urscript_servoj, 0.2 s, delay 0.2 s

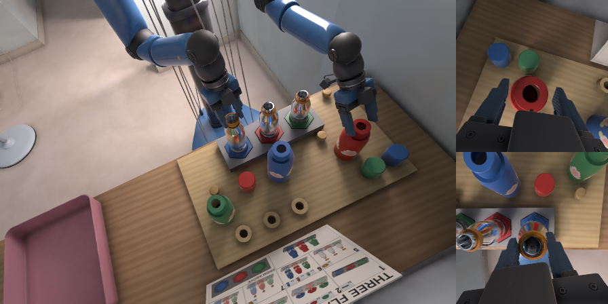R joints -28 -2 119 -5 -101 17, 426 -56 237, 27 5 -96, 16 -99 0, 44. L joints 7 5 94 0 -61 0, 601 274 182, 61 7 -79, 11 -99 0, 70. Torso joints 841. Base. Camera 824 -145 829, -45 5 -89, 40 90 -15
servoj([-0.4835, -0.0423, 2.0800, -0.0885, -1.7680, 0.2887]) # right
rq_move(136) # right
servoj([0.1136, 0.0831, 1.6401, 0.0035, -1.0609, -0.0030]) # left
rq_move(65) # left
set_torso([0.841])
set_base([0.000, 0.000, 0.0000])

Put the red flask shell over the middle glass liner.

servoj([-0.4839, -0.0525, 2.0562, -0.0878, -1.7327, 0.2920]) # right
rq_move(145) # right
servoj([0.1142, 0.0826, 1.5912, 0.0040, -1.0111, -0.0038]) # left
set_base([0.000, 0.000, 0.0002])
